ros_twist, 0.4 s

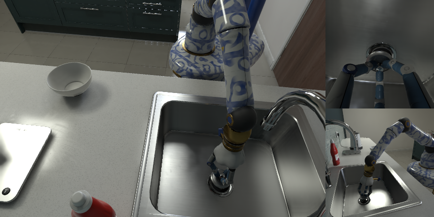R 417 482 793, 14 18 -97, -41 91 11, 15, tips 0 -16 146, 13 7 146, -14 8 146. Camera 754 547 1454, -42 -48 -77, -77 63 3

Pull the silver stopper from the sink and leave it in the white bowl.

twist: {linear: {x: 0.018, y: -0.133, z: 0.162}, angular: {x: 0.00, y: -0.01, z: -0.15}}
gripper: {position: 0.000}
thumb: {thumb_x: 0.000, thumb_y: 0.009, thumb_z: -0.004}
index: {index_x: -0.010, index_y: -0.005, index_z: -0.006}
middle: {middle_x: 0.007, middle_y: -0.004, middle_z: -0.006}
